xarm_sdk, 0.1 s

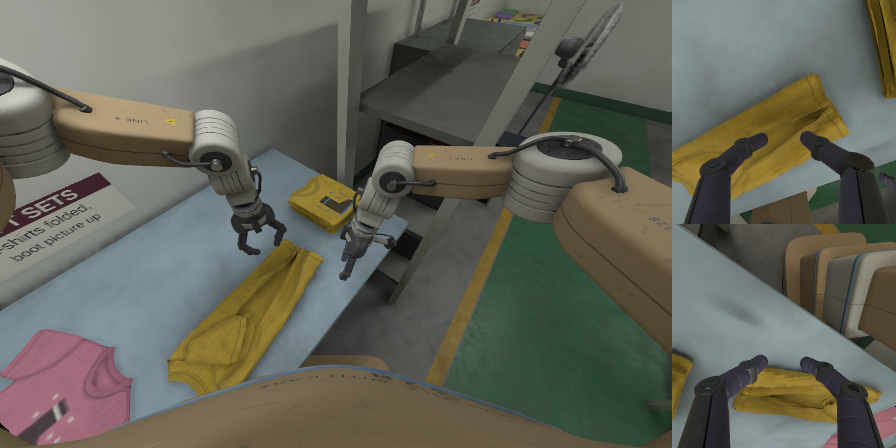R 370 -20 86, -12 26 -96, -98 12 15, 37, tips 0 -27 146, 0 26 147. L 408 184 119, -2 -2 -100, 48 -88 1, 36, tips 0 27 146, 0 -26 146. Base. Head 0 52. Camera 95 1 620, 61 0 -79, 0 -100 0
right.set_servo_cartesian([370.0, -19.5, 85.7, 170.9, 14.2, -99.4])
right.set_gripper_position(247)
right.move_thumb(0.0, -26.8, 146.1)
right.move_index(0.0, 26.4, 146.7)
left.set_servo_cartesian([408.2, 183.8, 118.8, 179.6, 1.8, 28.8])
left.set_gripper_position(245)
left.move_thumb(0.0, 26.8, 145.8)
left.move_index(0.0, -26.2, 146.4)
base.move(0.0, 0.0, 0.0)
head.move(0.1, 52.0)

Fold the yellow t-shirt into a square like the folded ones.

right.set_servo_cartesian([385.2, 7.8, 83.4, 173.2, 18.2, -103.8])
right.set_gripper_position(251)
right.move_thumb(0.0, -27.7, 146.5)
right.move_index(0.0, 26.7, 146.8)
left.set_servo_cartesian([427.5, 179.0, 111.3, 179.4, 2.6, 33.8])
left.set_gripper_position(243)
left.move_thumb(0.0, 27.3, 146.0)
left.move_index(0.0, -26.4, 146.3)
